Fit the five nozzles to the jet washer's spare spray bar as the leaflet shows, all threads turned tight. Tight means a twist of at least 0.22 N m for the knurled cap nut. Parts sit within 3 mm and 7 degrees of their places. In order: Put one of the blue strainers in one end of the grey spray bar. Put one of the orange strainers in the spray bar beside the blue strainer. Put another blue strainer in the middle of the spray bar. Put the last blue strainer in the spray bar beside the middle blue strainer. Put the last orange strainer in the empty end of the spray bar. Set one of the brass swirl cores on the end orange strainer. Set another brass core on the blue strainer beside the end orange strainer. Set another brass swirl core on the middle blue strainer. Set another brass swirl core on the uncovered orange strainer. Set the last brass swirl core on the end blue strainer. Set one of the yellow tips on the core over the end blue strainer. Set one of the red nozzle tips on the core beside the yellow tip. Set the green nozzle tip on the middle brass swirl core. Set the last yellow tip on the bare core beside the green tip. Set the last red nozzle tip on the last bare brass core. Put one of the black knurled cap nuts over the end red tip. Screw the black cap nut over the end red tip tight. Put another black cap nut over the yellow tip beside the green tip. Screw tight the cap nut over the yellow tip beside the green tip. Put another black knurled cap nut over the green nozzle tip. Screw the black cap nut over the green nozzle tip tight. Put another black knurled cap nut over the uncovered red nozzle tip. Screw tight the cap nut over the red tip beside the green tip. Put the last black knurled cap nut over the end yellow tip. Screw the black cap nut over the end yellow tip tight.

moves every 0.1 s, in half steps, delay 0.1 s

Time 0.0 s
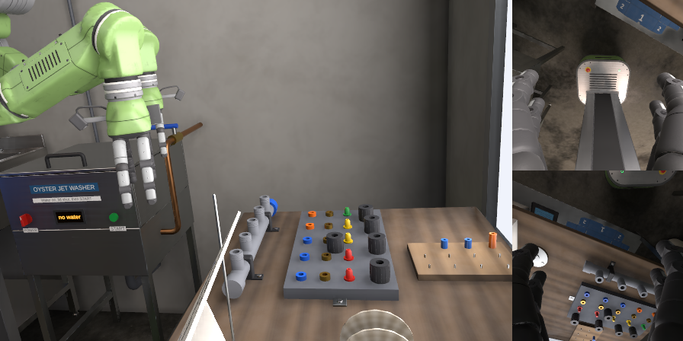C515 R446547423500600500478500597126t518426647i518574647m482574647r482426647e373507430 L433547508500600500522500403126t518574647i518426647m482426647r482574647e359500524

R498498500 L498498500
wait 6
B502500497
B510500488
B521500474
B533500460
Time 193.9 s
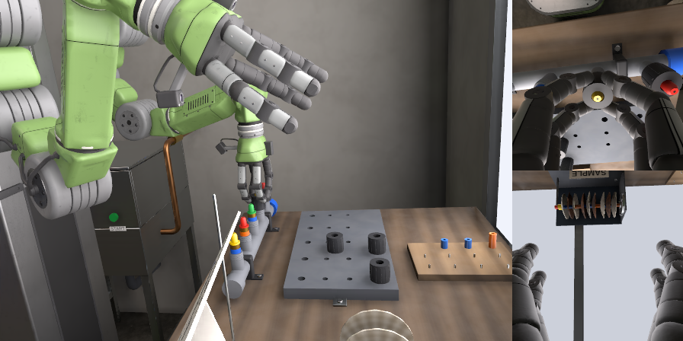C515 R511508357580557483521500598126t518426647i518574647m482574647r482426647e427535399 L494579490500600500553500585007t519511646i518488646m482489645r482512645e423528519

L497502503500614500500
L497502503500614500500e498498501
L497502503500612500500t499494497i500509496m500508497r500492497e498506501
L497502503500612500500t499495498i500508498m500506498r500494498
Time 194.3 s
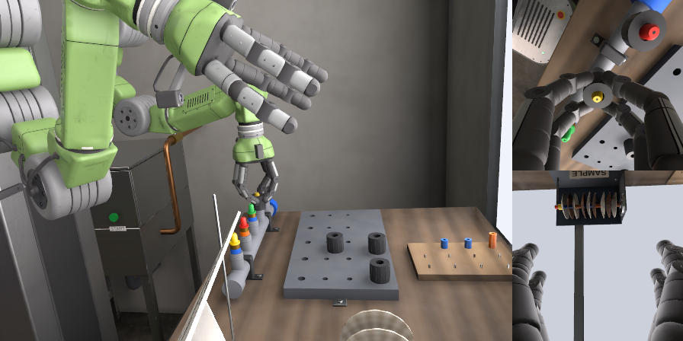C515 R511508357580557483521500598126t518426647i518574647m482574647r482426647e428535398 L493579490500600500598500517007t519511646i518488646m482489645r482512646e423527519

Re498500501 L497502503500614500500t499496498i500507498m500505498r500495498e498504501
L497502503500614500500
Re498500501 L497504503500614500500i500506497e498504501
L497504503500614500500i500507497
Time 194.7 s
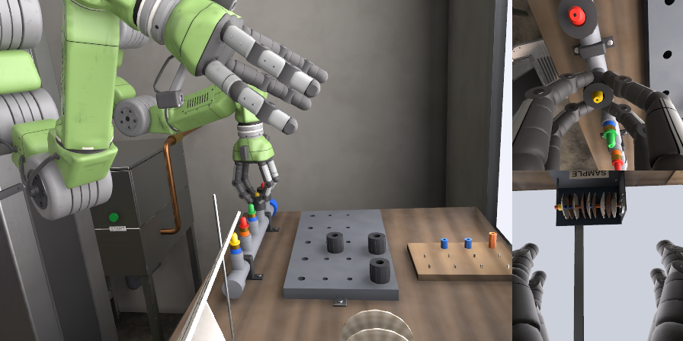C515 R511508357580557483521500598126t518426647i518574647m482574647r482426647e427535398 L493579490500600500585500447008t519512646i518488646m482489645r482513646e423527519

L499502503500614500500t499494498i500508497m500506498r500493498
L499502503500614500500i500509497m500508497r500491497
L499502503500614500500t499493497i500510496
L499502503500614500500
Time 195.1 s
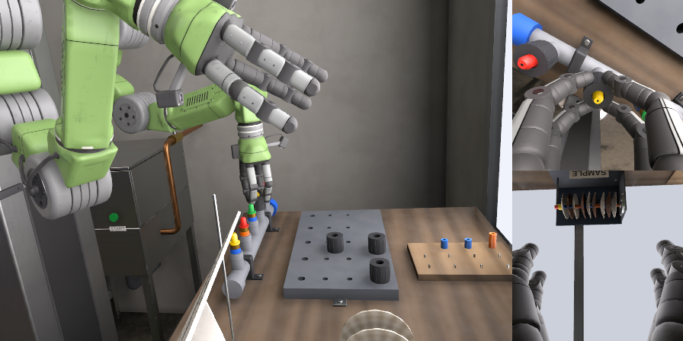C515 R511508357580557483521500598126t518426647i518574647m482574647r482426647e427535399 L493579490500600500508500400008t519512646i518488646m482489645r482512646e422524519

L499502503500606500500i500509497r500492497
L499502503500566500500t499494498
L499502503500524500500
hold
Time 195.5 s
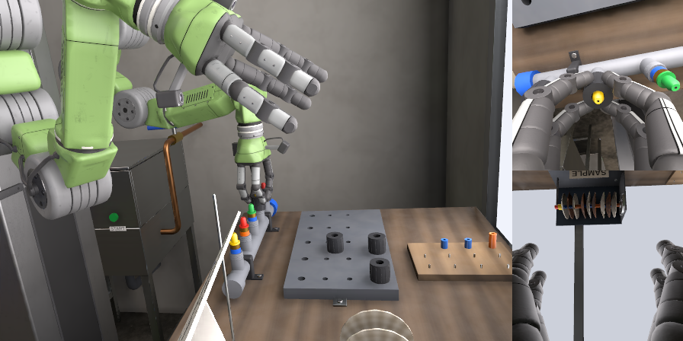C515 R511508357580557483521500598126t518426647i518574647m482574647r482426647e427535399 L494580490500600500458500409008t519512646i518488646m482489645r482512646e422522519

L499502503500500500500
Lm500507497r500493497
Lt499495498i500508497
Lt499498499i500504498m500503499r500497499
Re498500501 Lt499505500i500496500m500495500r500504500e500512500
Lt499509500i500491500m500490501r500509501
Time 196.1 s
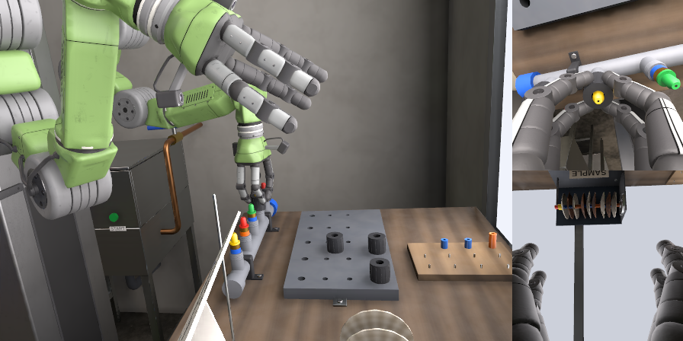C515 R511508357580557483521500598126t518426647i518574647m482574647r482426647e427535399 L494580490500600500458500409009t519512646i518487646m482489645r482513646e422522519

Re498500501 L499502503500496500500t499510500i500490501m500489501r500509501e500514500
L498500501500486500500t500508501i500491501m500490501r500508501
L498498501500470500500t500503501i500497501m500496501r500503501
L498498501500436500500t500500501r500501500
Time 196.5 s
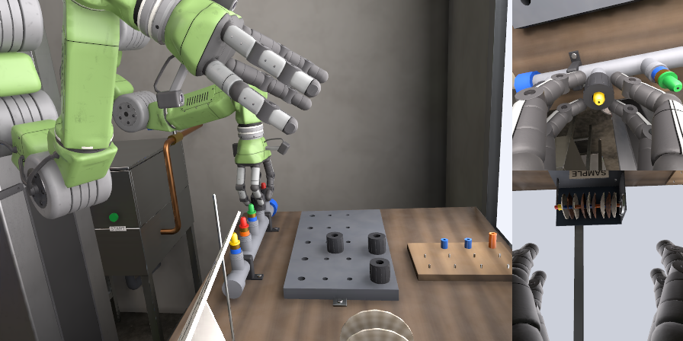C515 R511509357580557483521500598126t518426647i518574647m482574647r482426647e427534399 L494580490500600500464500407030t518523647i518477647m482477646r482522646e422525519

L498498501500402500500t500499500i500501500m500501500
L498500501500386500500
L499500503500384500500
L499500503500384500500
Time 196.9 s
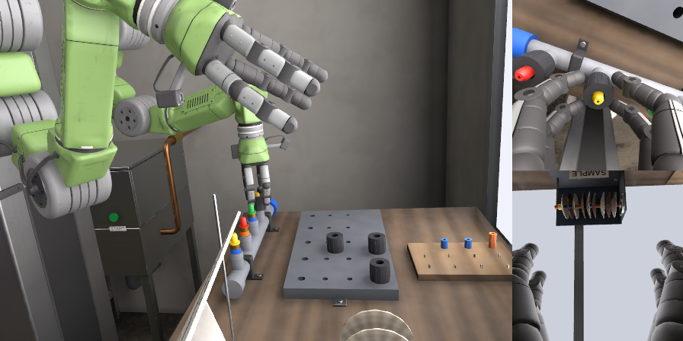C515 R511508357580557483521500598126t518426647i518574647m482574647r482426647e427534399 L493580490500600500533500406029t518522647i518478647m482478647r482522646e423529519

L498498501500382500500
L498498501500382500500
L498500501500384500500
L498500501500384500500
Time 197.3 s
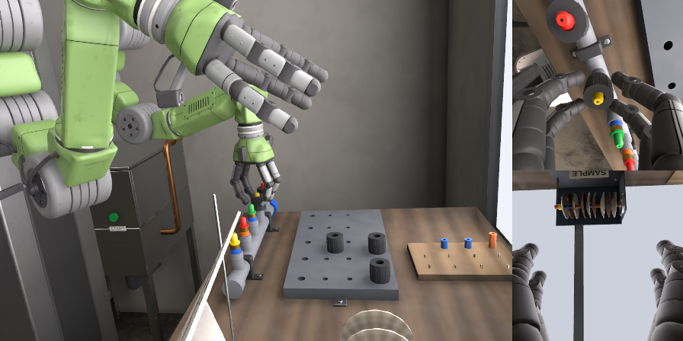C515 R511508357580557483521500598126t518426647i518574647m482574647r482426647e427534399 L493580490500600500593500464029t518522647i518478647m482478647r482522646e424534518

L498500501500382500500
L499500503500382500500
L499500503500382500500
L498498501500382500500
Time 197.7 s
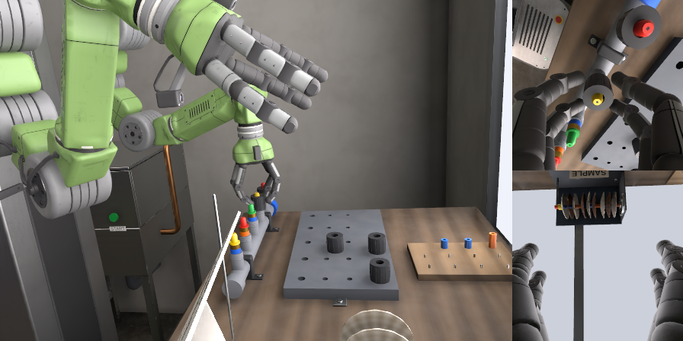C515 R511508357580557483521500598126t518426647i518574647m482574647r482426647e427534399 L493580490500600500593500537029t518522647i518478647m482478647r482522646e424537518

L498498501500384500500e506508498
L498500501500384500500
L498500501500382500500e504502499
L498500501498382501500e504496499
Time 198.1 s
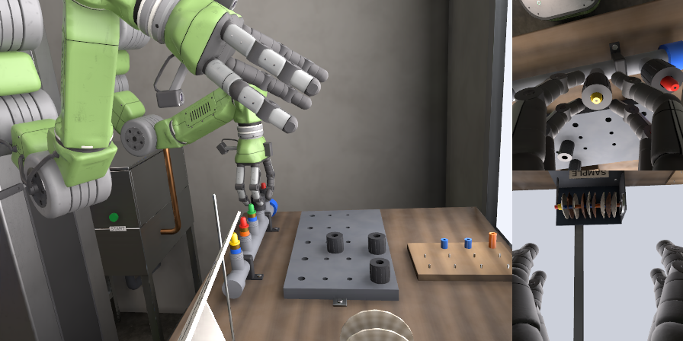C515 R511508357580557483521500598126t518426647i518574647m482574647r482426647e427534399 L493580490500600500521500598029t518522647i518478647m482478647r482522646e425540518

Re505504496 L499498503498384501500e500494500
L498500501500382500500
L498500501500382500500e504504499
L498498501500382500500e502498499
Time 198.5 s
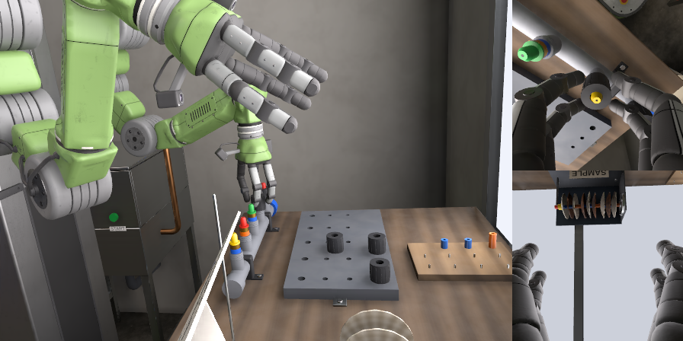C515 R511508357580557483521500598126t518426647i518574647m482574647r482426647e427535398 L493580490500600500440500580029t518522647i518478647m482478647r482522646e425540518

L499500503500390500500e502498499
L499500503500432500500
L499500503500474500500
L498498501
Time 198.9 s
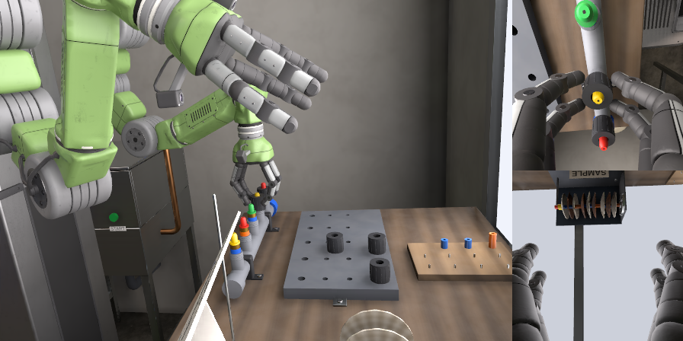C515 R511508357580557483521500598126t518426647i518574647m482574647r482426647e427535399 L493580490500600500404500529029t518522647i518478647m482478647r482522646e425540518

hold
Lt500497500i500503500m500503500r500498500
Lt500494500i500505500m500508500r500492500
Li500505500m500505500r500490500
